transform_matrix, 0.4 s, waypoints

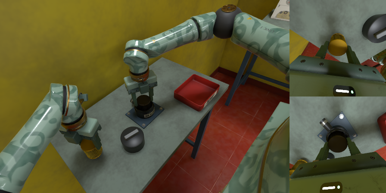R 536 -100 77, -2 0 -100, -41 -91 1, 55. L 528 154 75, 0 1 -100, -85 -52 -1, 55. Camera 183 178 551, 55 -44 -71, -69 -72 -8
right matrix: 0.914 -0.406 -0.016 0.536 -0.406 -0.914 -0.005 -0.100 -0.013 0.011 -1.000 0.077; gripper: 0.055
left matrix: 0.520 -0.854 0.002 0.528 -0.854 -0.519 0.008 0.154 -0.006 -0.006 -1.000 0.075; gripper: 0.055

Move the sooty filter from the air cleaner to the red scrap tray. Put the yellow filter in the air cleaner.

right matrix: 0.914 -0.406 -0.009 0.529 -0.407 -0.914 -0.003 -0.115 -0.006 0.006 -1.000 0.150; gripper: 0.045
left matrix: 0.520 -0.854 0.002 0.529 -0.854 -0.520 0.008 0.106 -0.006 -0.006 -1.000 0.139; gripper: 0.045
